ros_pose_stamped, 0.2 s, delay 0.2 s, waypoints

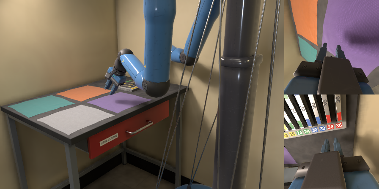R 524 -358 871, 0 0 -100, 0 -100 0, 18. L 515 60 870, 57 0 -82, -82 0 -57, 32. Base. Camera -394 887 1210, 61 -74 -29, -77 -63 -3
right_pose: {position: {x: 0.5241, y: -0.3581, z: 0.8711}, orientation: {x: 1.000, y: 0.002, z: -0.002, w: 0.000}}
right_gripper: {position: 0.0176}
left_pose: {position: {x: 0.5147, y: 0.0596, z: 0.8702}, orientation: {x: -0.675, y: 0.674, z: -0.212, w: 0.212}}
left_gripper: {position: 0.0324}
base: {forward: 0.0000, left: 0.0000, turn_left: 0.000}

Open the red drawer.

right_pose: {position: {x: 0.5232, y: -0.3582, z: 0.8714}, orientation: {x: 1.000, y: 0.002, z: 0.001, w: 0.001}}
left_pose: {position: {x: 0.5136, y: 0.0593, z: 0.8702}, orientation: {x: -0.675, y: 0.674, z: -0.212, w: 0.212}}
base: {forward: -0.1158, left: -0.0001, turn_left: 0.004}
